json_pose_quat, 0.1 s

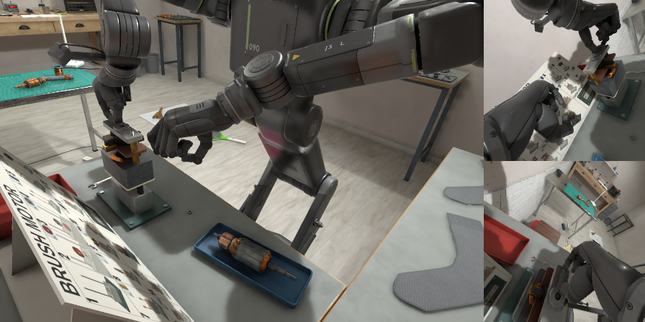R 443 -119 1020, 0 0 -100, -11 -99 0, 0, tips 18 35 106, 19 56 107, 7 44 67, -10 40 60, -21 40 54. L 438 102 1018, 25 -18 -95, -78 55 -31, 10, tips 17 -29 106, 18 -65 108, 6 -43 74, -10 -40 66, -21 -39 59. Base. Camera 694 490 1303, -64 -56 -52, -69 72 6
{"right": {"position": [0.443, -0.119, 1.020], "rotation": [0.002, 0.999, -0.054, -0.001], "gripper": 0.000, "thumb": [0.018, 0.035, 0.106], "index": [0.019, 0.056, 0.107], "middle": [0.007, 0.044, 0.067], "ring": [-0.010, 0.040, 0.060], "little": [-0.021, 0.040, 0.054]}, "left": {"position": [0.438, 0.102, 1.018], "rotation": [0.072, -0.453, 0.877, -0.140], "gripper": 0.010, "thumb": [0.017, -0.029, 0.106], "index": [0.018, -0.065, 0.108], "middle": [0.006, -0.043, 0.074], "ring": [-0.010, -0.040, 0.066], "little": [-0.021, -0.039, 0.059]}, "base": [0.000, 0.000, 0.000]}

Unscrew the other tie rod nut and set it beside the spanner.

{"right": {"position": [0.444, -0.120, 1.020], "rotation": [0.001, 0.996, 0.090, 0.000], "thumb": [0.018, 0.039, 0.104], "index": [0.019, 0.052, 0.106], "middle": [0.007, 0.044, 0.065], "ring": [-0.010, 0.040, 0.058], "little": [-0.021, 0.040, 0.053]}, "left": {"thumb": [0.017, -0.028, 0.106], "index": [0.017, -0.064, 0.108]}}
